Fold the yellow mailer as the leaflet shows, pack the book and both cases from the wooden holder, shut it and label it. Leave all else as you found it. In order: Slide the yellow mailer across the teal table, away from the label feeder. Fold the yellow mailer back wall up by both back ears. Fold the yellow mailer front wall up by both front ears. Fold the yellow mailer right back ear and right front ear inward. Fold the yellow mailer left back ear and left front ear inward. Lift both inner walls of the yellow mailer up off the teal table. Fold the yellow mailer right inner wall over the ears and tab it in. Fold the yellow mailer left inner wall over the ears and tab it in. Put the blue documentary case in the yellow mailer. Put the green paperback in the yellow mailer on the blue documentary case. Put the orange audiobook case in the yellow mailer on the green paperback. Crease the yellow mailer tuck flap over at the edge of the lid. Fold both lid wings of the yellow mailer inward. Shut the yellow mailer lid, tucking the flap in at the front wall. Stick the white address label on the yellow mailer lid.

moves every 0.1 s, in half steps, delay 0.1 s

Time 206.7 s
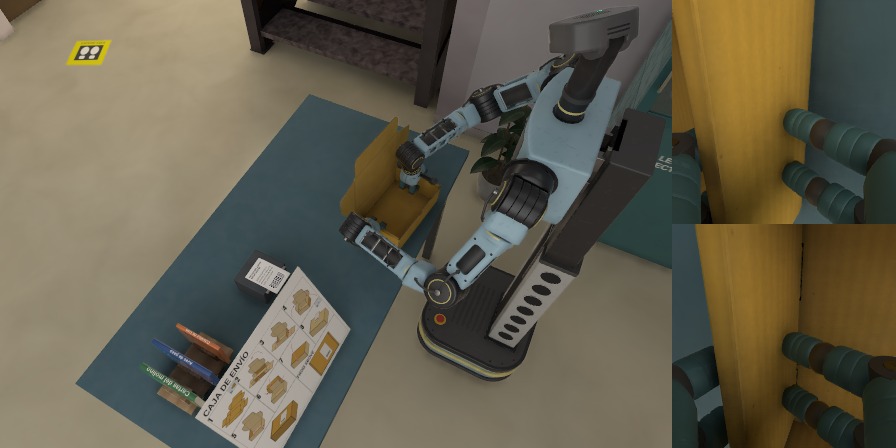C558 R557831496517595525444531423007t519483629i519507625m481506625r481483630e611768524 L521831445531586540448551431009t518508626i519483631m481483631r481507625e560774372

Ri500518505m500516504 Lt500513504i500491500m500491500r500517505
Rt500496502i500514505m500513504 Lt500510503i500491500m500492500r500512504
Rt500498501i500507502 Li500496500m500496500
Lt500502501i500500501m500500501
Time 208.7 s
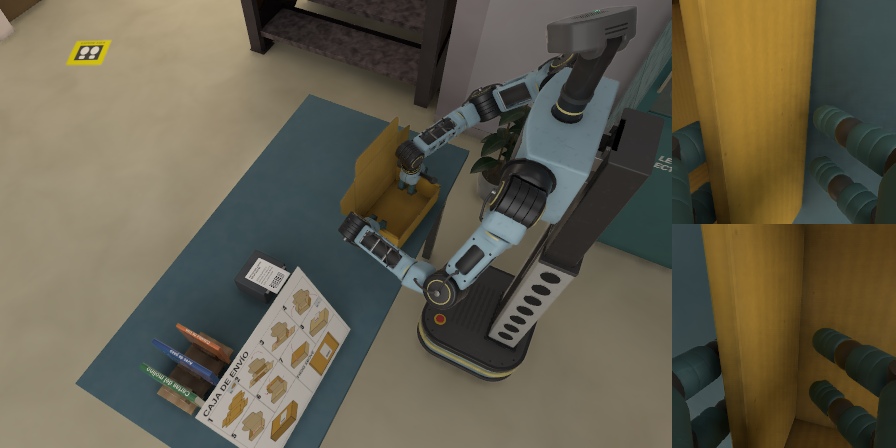C558 R557829496517595525444531423033t519475631i519524631m481524631r481476631e611768525 L521829445531586541449551431034t518525631i519475631m481475631r481525631e560774371

R504420501e488476523 L502420501e490492492
R507416505499496502500t500504499i500494499m500494499r500505499e484466534 L495408496497500501500e486488492
R510424506497488501500t500503500i500498500m500498500r500502500e487458544 L486406486495498502500
R519438512495478502500t500505499i500492498m500492498r500507498e498456553 L465408469489494506500
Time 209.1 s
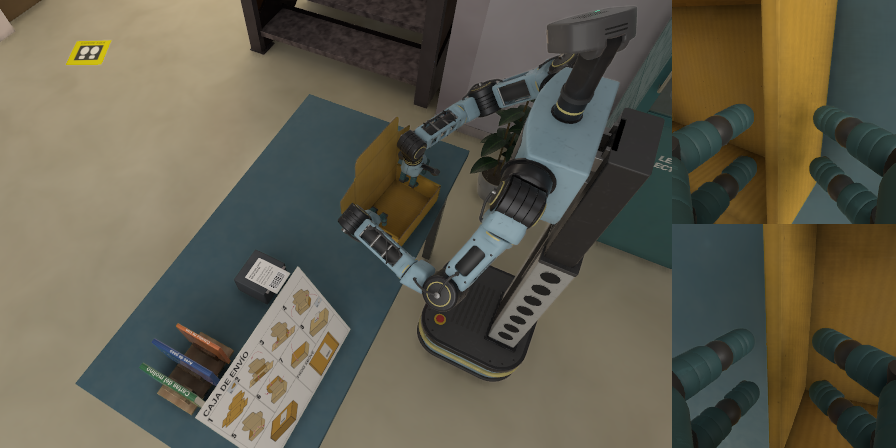C558 R557816496516595525445530422029t519477630i519522630m481522630r481478630e610763530 L520816444530586540448550431034t518525631i519475631m481475631r481525631e558772369

R527452518493468501500t500499501i500501501m500501501r500499501e509456562 L442412451484490508500
R535464525490462503500t500504499i500492498m500492498r500507498e522454569 L425412435478486511500
R542474530488456504500t500499500i500503501m500503501r500498501e531454573 L418414430476484512500e447444481
R547478538488454504500t500499500e547458575 L415414427475484514500e442430477
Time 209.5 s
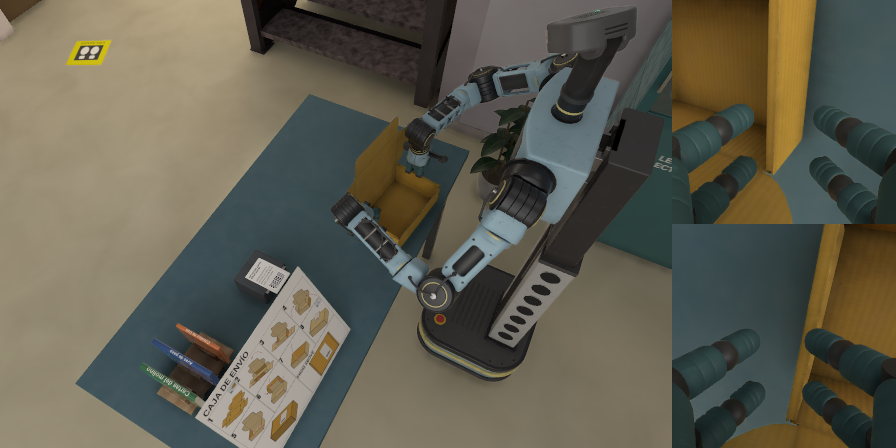C558 R561809499510597524458526413022t519480630i519518630m481518630r481482630e612756540 L511802436524591534450541424034t518525631i519475631m481475631r481525631e552766366

R551480549488454504500t500498501 L413414426475484514500e442418472
R557480562490456504500 L413414426475484514500e443412475
R563482573490458504500 L414414424475484514500e449412482
R571482587490460504500 L416416425475484514500e453414488
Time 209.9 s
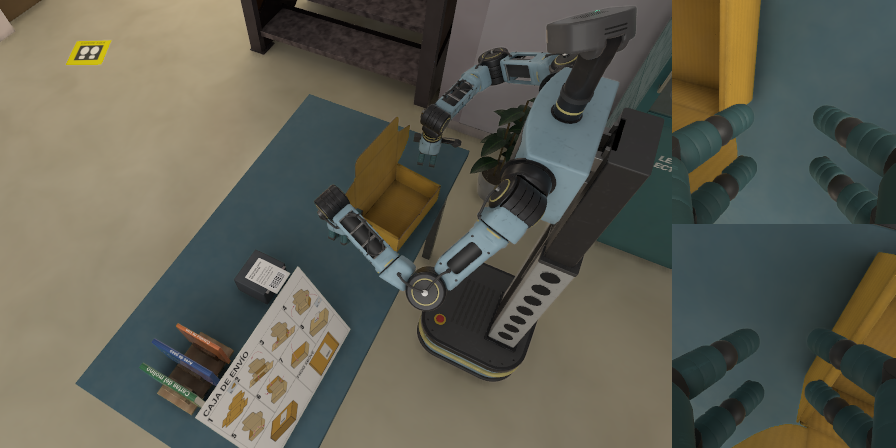C558 R569805507502598519481519404028t519478631i519522631m481521631r481479631e624750553 L496789424515596522455527415034t518525631i519475631m481475631r481525631e543752362

R575482597490462503500 L416416425475484514500e458418496
R580482608490462503500 L413414426475484514500e461424506
R584484613490462503500 L415416427475484514500e464430514
R584484618492462503500 L425424435477486514500e469440518
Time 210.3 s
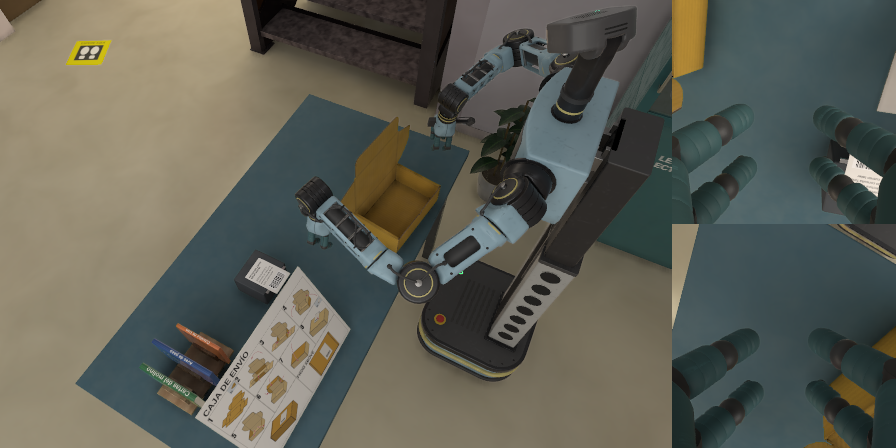C558 R580803522496599512503513401028t519478631i519522631m481522631r481479631e647740563 L482775412507599510462512408034t518525631i519475631m481475631r481525631e536739362

R585484616492464503500 L440438446480488511500e475452518
R577484604492468503500 L462460465e485474516
R564486586495474502500 L481480482493496506500e492488510
R542490556
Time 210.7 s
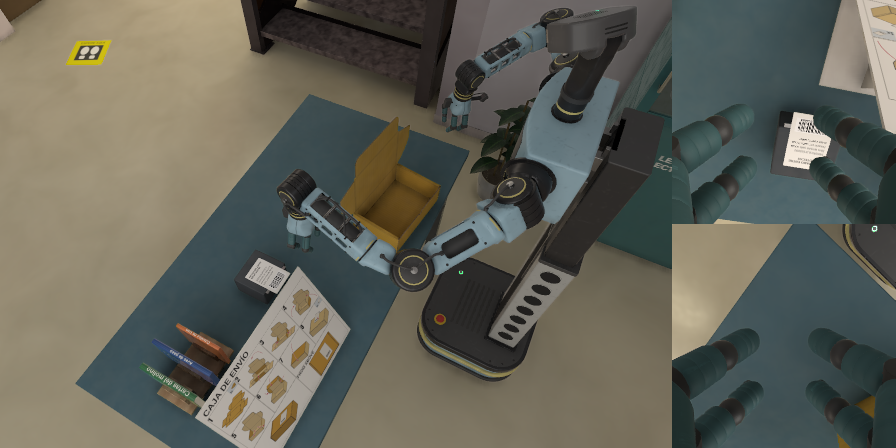C558 R593800540492599506522508403028t519478631i519522631m481522631r481479631e669727563 L472766403501600501467501406034t518525631i519475631m481475631r481525631e533734364

R520494530499492502500
L500500500
hold
hold
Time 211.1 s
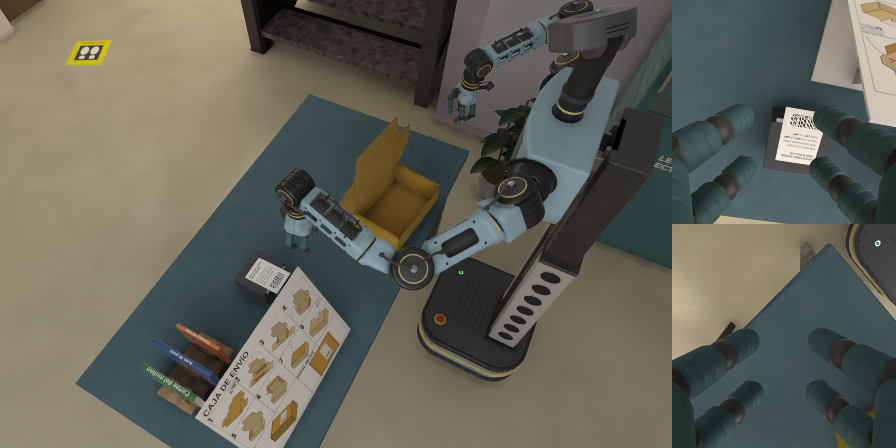C558 R597799546490599505527507404028t519478631i519522631m481522631r481479631e673724562 L471766403500600500468500405034t518525631i519475631m481475631r481525631e533733364

R503500499
hold
hold
L503500497
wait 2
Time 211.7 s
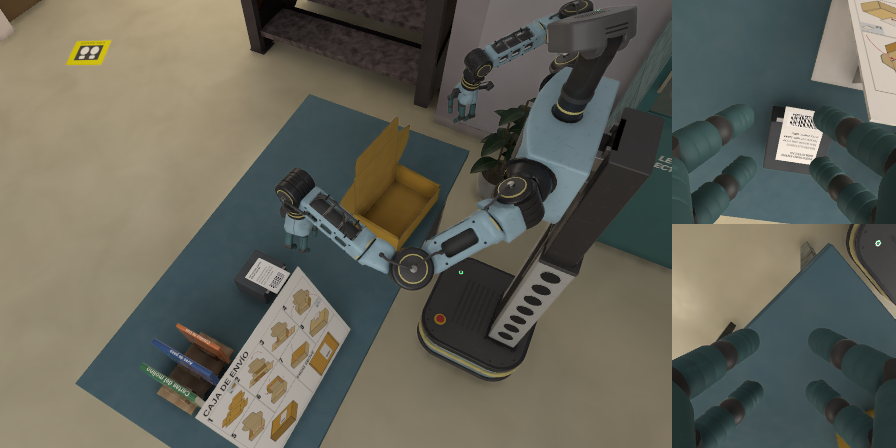C558 R597799546491599505527507404028t519478631i519522631m481522631r481479631e673724562 L471766403500600500467500405034t518525631i519475631m481475631r481525631e534733364

L503498497
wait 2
R503494499 L503494499
R503482499e497486501 L503482499e499482504
R503464499e497468501 L503464499e499464504
